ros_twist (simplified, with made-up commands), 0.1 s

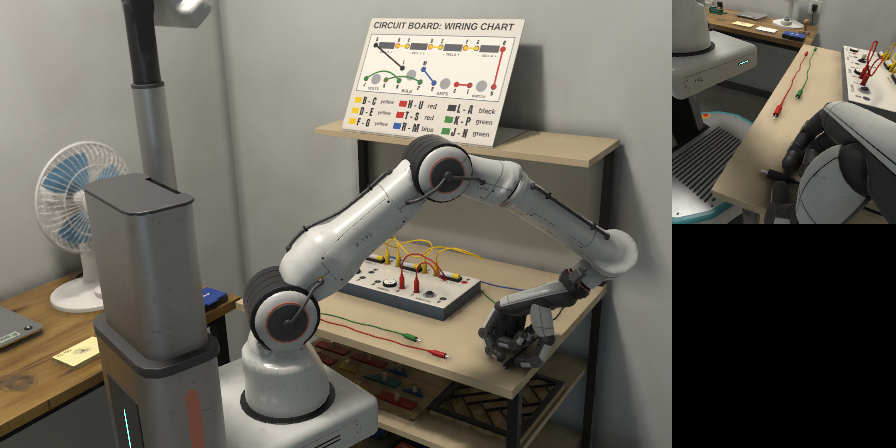R 486 -153 748, -43 -10 -90, -24 97 1, 8, tips 25 46 154, 25 88 157, 9 62 105, -14 57 94, -30 56 85. Camera -537 -967 1519, 56 75 -34, 79 -61 -5

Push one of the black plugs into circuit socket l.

twist: {linear: {x: 0.000, y: 0.000, z: 0.000}, angular: {x: 0.00, y: 0.00, z: 0.00}}
gripper: {position: 0.006}
thumb: {thumb_x: -0.001, thumb_y: 0.023, thumb_z: -0.006}
index: {index_x: 0.002, index_y: -0.028, index_z: -0.004}
middle: {middle_x: 0.000, middle_y: 0.000, middle_z: 0.000}
ring: {ring_x: 0.000, ring_y: 0.000, ring_z: 0.000}
little: {little_x: 0.000, little_y: 0.000, little_z: 0.000}
